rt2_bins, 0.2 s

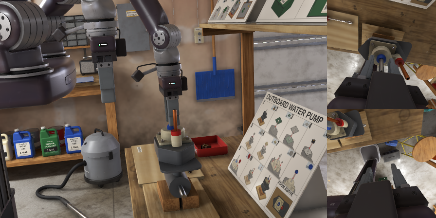R 249 -295 384, 0 1 -100, 0 -100 -1, 55. L 412 -97 261, 1 -1 -100, 0 -100 1, 42. Base. Camera 267 -1110 533, 12 97 -23, 99 -14 -7

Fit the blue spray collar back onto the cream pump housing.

0 128 128 128 128 128 128 107 127 129 154 128 128 128 142 128 128 128
